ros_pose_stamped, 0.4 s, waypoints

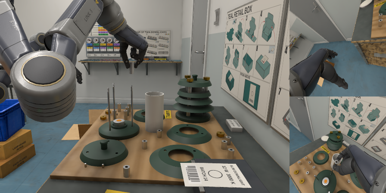R 473 -230 249, 15 38 -91, 93 -38 0, 3, tips 16 34 124, 16 59 125, 7 45 62, -10 43 56, -22 42 51. L 435 273 120, 0 0 -100, -100 0 0, 96, tips 15 12 123, 21 -106 124, 4 -106 125, -13 -107 122, -28 -104 102. Base. Camera 67 -813 321, 60 76 -25, 79 -62 0
right_pose: {position: {x: 0.4734, y: -0.2305, z: 0.2491}, orientation: {x: -0.812, y: -0.546, z: -0.171, w: 0.117}}
right_gripper: {position: 0.0026}
right_thumb: {thumb_x: 0.0156, thumb_y: 0.0342, thumb_z: 0.1245}
right_index: {index_x: 0.0161, index_y: 0.0590, index_z: 0.1253}
right_middle: {middle_x: 0.0068, middle_y: 0.0447, middle_z: 0.0624}
right_ring: {ring_x: -0.0100, ring_y: 0.0433, ring_z: 0.0557}
right_little: {little_x: -0.0221, little_y: 0.0418, little_z: 0.0509}
left_pose: {position: {x: 0.4346, y: 0.2732, z: 0.1197}, orientation: {x: 0.707, y: -0.707, z: -0.001, w: 0.001}}
left_gripper: {position: 0.0960}
left_thumb: {thumb_x: 0.0150, thumb_y: 0.0120, thumb_z: 0.1231}
left_index: {index_x: 0.0211, index_y: -0.1057, index_z: 0.1242}
left_middle: {middle_x: 0.0040, middle_y: -0.1062, middle_z: 0.1253}
left_ring: {ring_x: -0.0126, ring_y: -0.1069, ring_z: 0.1215}
left_little: {little_x: -0.0282, little_y: -0.1044, little_z: 0.1022}
base: {forward: 0.0000, left: 0.0000, turn_left: 0.000}

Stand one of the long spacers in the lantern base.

right_pose: {position: {x: 0.4737, y: -0.2306, z: 0.2183}, orientation: {x: -0.812, y: -0.546, z: -0.171, w: 0.117}}
right_gripper: {position: 0.0004}
right_thumb: {thumb_x: 0.0170, thumb_y: 0.0459, thumb_z: 0.1211}
right_index: {index_x: 0.0178, index_y: 0.0486, index_z: 0.1223}
right_middle: {middle_x: 0.0068, middle_y: 0.0447, middle_z: 0.0623}
right_ring: {ring_x: -0.0101, ring_y: 0.0435, ring_z: 0.0554}
right_little: {little_x: -0.0217, little_y: 0.0419, little_z: 0.0510}
left_pose: {position: {x: 0.4348, y: 0.2732, z: 0.1192}, orientation: {x: 0.707, y: -0.707, z: -0.001, w: 0.000}}
base: {forward: -0.0001, left: 0.0000, turn_left: 0.000}
